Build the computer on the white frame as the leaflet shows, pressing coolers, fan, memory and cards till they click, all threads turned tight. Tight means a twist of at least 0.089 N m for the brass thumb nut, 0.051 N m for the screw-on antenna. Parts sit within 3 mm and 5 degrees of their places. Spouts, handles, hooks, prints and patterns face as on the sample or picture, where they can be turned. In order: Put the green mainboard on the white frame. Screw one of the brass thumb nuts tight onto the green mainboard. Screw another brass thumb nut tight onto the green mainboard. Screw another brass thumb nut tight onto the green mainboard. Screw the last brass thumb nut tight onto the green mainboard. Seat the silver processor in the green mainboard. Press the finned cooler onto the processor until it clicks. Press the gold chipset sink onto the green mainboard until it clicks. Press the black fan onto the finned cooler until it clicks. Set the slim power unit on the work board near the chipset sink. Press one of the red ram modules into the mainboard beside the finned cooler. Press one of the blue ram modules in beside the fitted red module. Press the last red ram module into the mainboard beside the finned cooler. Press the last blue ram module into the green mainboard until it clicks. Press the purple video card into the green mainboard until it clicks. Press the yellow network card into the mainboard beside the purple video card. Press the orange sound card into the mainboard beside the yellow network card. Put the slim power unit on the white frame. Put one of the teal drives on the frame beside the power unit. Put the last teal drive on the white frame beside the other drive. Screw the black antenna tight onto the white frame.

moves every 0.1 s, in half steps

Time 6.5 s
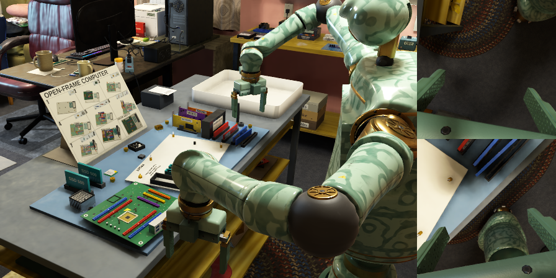C526 R536647611500600500587500549110e597557618 L493652420500600500592500462110e536583369

Re512498492 Le526532481
Re512502492 L498500504e526536481
Re514506493 L498502504500500500500e526540481
Re514508493 Le524544482
Re516510492 Le524548482
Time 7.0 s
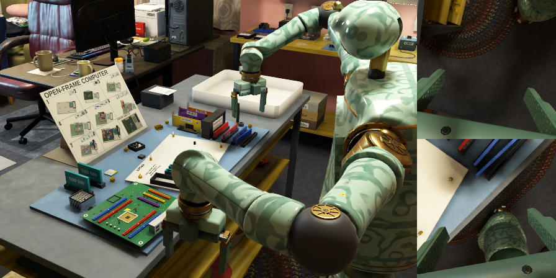C526 R536647611499600500587501549110e600561618 L493652420499600500592501462110e537590368

R497502502e515512490 Le521552481
Re515512490 Le519554482
Re515512490 Le519554485
Re514514488 Le517552486
Re514516488 Le516554487
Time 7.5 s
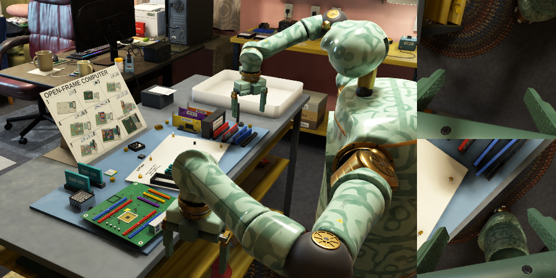C526 R536647611499600500587501549110e603568617 L493652420499600500592501462110e536601367

Re514516488 Le516556487
Re511516488 Le514554488
R495504503e510516486 Le512552490
Re510514486 Le512550490
Re510512486 Le511548491
